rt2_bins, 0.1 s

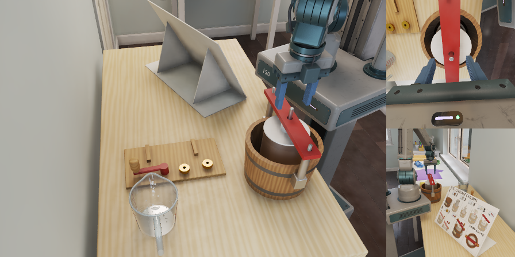R 334 208 261, 0 0 -100, -96 28 0, 60. Base. Camera 839 640 724, -36 -66 -66, -87 49 0

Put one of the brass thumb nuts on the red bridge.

0 135 124 131 128 128 142 116 128 128 128
